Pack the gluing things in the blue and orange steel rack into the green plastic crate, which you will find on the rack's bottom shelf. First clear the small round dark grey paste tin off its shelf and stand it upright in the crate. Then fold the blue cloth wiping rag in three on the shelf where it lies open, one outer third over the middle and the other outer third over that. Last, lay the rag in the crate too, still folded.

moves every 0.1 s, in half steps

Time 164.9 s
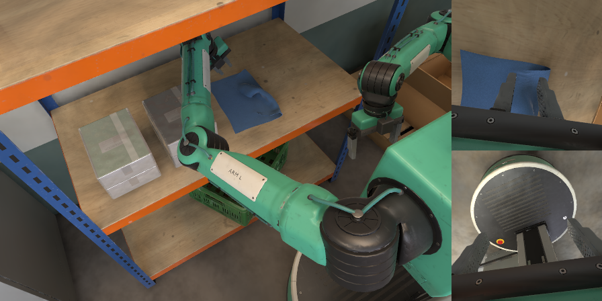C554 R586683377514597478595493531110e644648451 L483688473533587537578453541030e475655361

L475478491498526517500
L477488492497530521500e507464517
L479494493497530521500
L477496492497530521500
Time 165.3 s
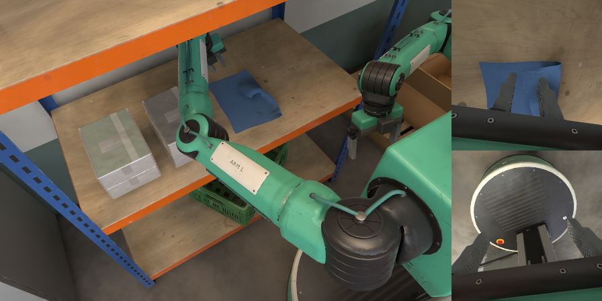C554 R586683377514597478595493531110e644648451 L479686472528591530590464525030e476648364

L477498492497530521500
L477500492497530521503
L479502493497530521500
L476504494497528521503
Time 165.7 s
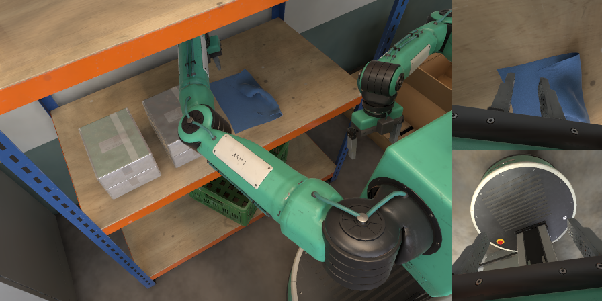C554 R586683377514597478595493531110e644648451 L473687470518596522598481502035e477643367

L476508494497528521500
L476508494497528521503
L478506495498528520500
L482506495498524517500
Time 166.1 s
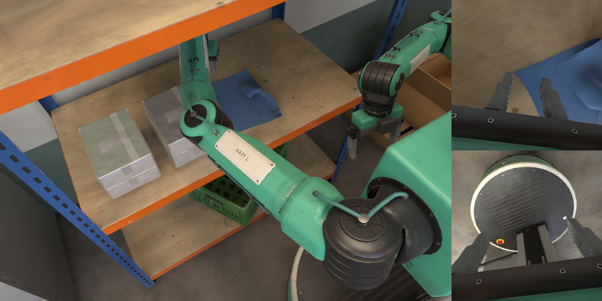C554 R586683377514597478595493531110e644648451 L468689469508598517598495481038e479641368

L487506495498520512500
L491502495500512509500
hold
hold
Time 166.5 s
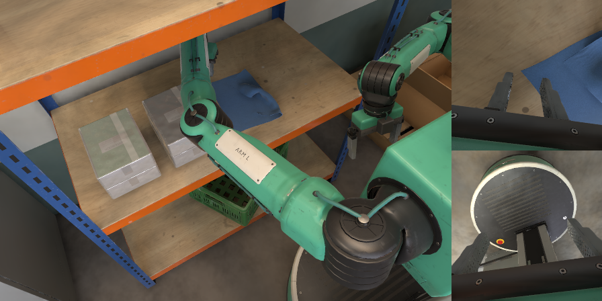C554 R586683377514597478595493531110e644648451 L466689469504599516597500474038e479641368

hold
L503516499500498500500
L503532499500494500500
L504542497498492499500
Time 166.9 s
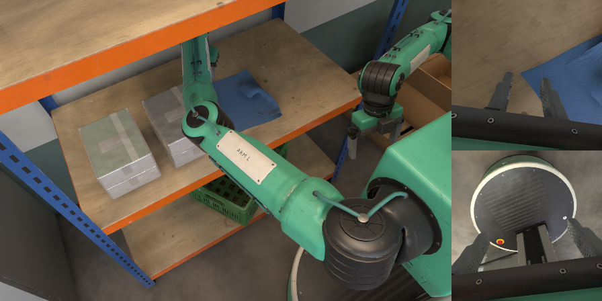C554 R586683377514597478595493531110e644648451 L467694469504599516597500477038e479643368

L504538497500492500500
L504536497500494500500
L501530498500494500500
L503516499
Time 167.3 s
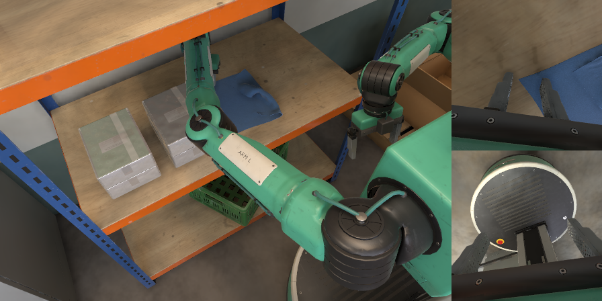C554 R586683377514597478595493531110e644648451 L467702469503599516598500482038e481646369

hold
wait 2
L501500498
L501502498
L501504498
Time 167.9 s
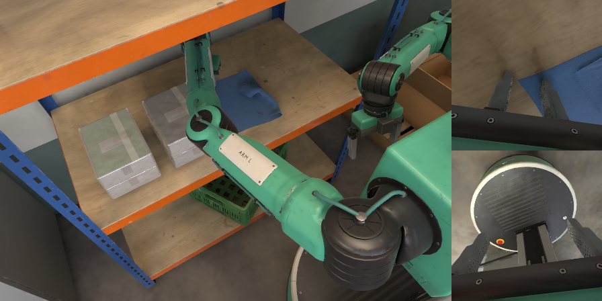C554 R586683377514597478595493531110e644648451 L467702469503599516598500482038e481647369

L501506498
hold
L501506498
L503508499499500502489
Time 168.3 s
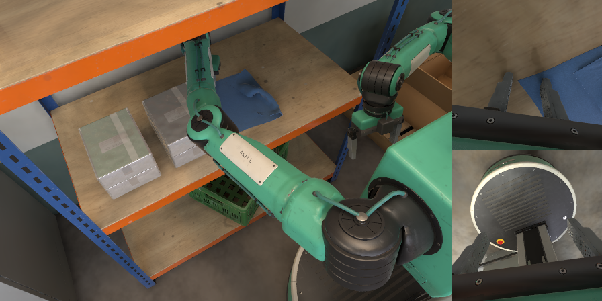C554 R586683377514597478595493531110e644648451 L467702469503599516598499482039e482647369

L505506498
L508506498500500500481
L509506496
L510506494502500501492
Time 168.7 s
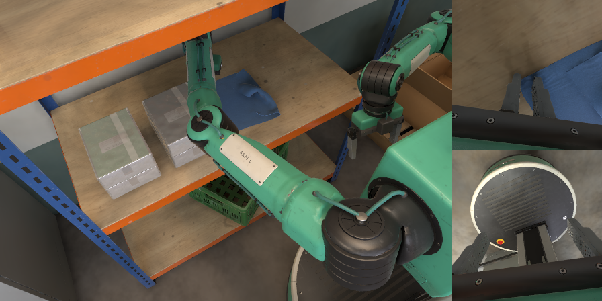C554 R586683377514597478595493531110e644648451 L469702469503599516598499481008e481647369

L512506495502500501492
L507508495500500500495
hold
L502508496
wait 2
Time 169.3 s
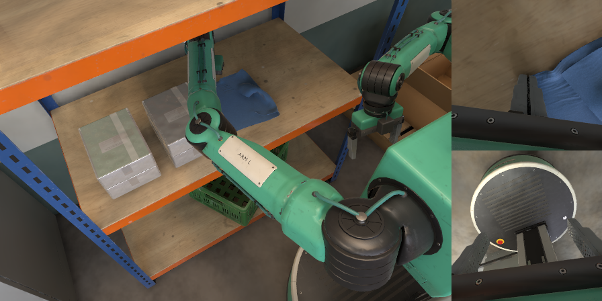C554 R586683377514597478595493531110e644648451 L470702469503599516598500481001e481648368

L517484493500492500500
L533464490502482501500
L537450495503478504500
L530458498503482504500
